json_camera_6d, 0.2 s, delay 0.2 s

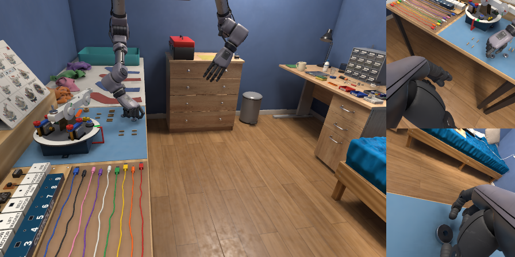R -317 -50 1265, -5 89 46, 94 19 -27, 24, tips 16 20 108, 23 74 109, 5 44 74, -11 40 66, -27 38 59. L 91 -300 1232, -40 48 78, 40 -67 63, 96, tips 15 12 123, 26 -105 124, 5 -106 125, -16 -106 122, -40 -102 103. Base. Camera 568, 5 -89 -46
{"right": {"position": [-0.317, -0.050, 1.265], "rotation": [0.328, -0.424, 0.844, 0.944, 0.191, -0.271], "gripper": 0.024, "thumb": [0.016, 0.020, 0.108], "index": [0.023, 0.074, 0.109], "middle": [0.005, 0.044, 0.074], "ring": [-0.011, 0.040, 0.066], "little": [-0.027, 0.038, 0.059]}, "left": {"position": [0.091, -0.300, 1.232], "rotation": [-0.822, -0.564, -0.076, 0.401, -0.669, 0.626], "gripper": 0.096, "thumb": [0.015, 0.012, 0.123], "index": [0.026, -0.105, 0.124], "middle": [0.005, -0.106, 0.125], "ring": [-0.016, -0.106, 0.122], "little": [-0.040, -0.102, 0.103]}, "base": [0.000, 0.000, 0.000]}

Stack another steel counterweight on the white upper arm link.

{"right": {"position": [-0.318, -0.035, 1.274], "rotation": [0.328, -0.424, 0.844, 0.944, 0.191, -0.270], "gripper": 0.021, "thumb": [0.016, 0.024, 0.109], "index": [0.023, 0.071, 0.110], "middle": [0.005, 0.044, 0.074], "ring": [-0.011, 0.040, 0.066], "little": [-0.027, 0.038, 0.060]}, "left": {"position": [0.091, -0.300, 1.232], "rotation": [-0.822, -0.565, -0.077, 0.401, -0.669, 0.625], "gripper": 0.096, "thumb": [0.015, 0.012, 0.123], "index": [0.026, -0.105, 0.124], "middle": [0.005, -0.106, 0.125], "ring": [-0.016, -0.106, 0.122], "little": [-0.040, -0.102, 0.103]}, "base": [0.000, 0.000, 0.000]}
